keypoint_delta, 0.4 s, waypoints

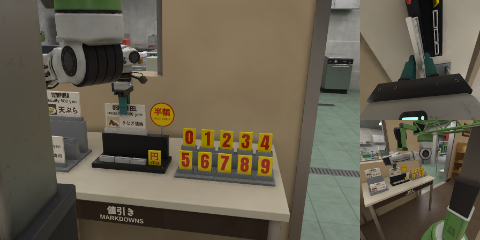R -222 360 1305, 0 100 0, -18 0 -98, 25. Base. Camera 575, 0 29 96, 100 -1 0

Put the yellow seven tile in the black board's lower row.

R500500500502500506499500493 B500500500
